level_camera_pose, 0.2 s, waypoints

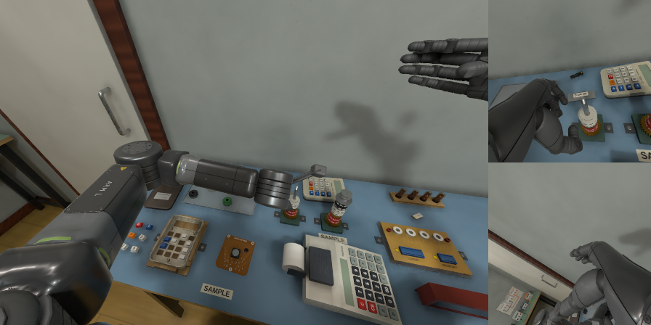R 263 64 283, -99 3 17, 17 1 99, 96, tips 15 -12 123, 21 106 124, 4 106 125, -13 107 122, -28 104 102. L 116 459 362, 35 93 6, 17 0 -98, 24, tips 16 -19 107, 17 -74 108, 7 -43 74, -10 -40 66, -22 -39 59. Camera 568, -1 65 76, 100 2 0
R566516321401503517517501599096t500500500i500500500m500500500r500500500l500500500 L529615341535593506517500402024t500500500i500500500m500500500r500500500l500500500

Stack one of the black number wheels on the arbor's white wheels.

R565516321401503517517501599096 L522614343536593501503500400026r500499499
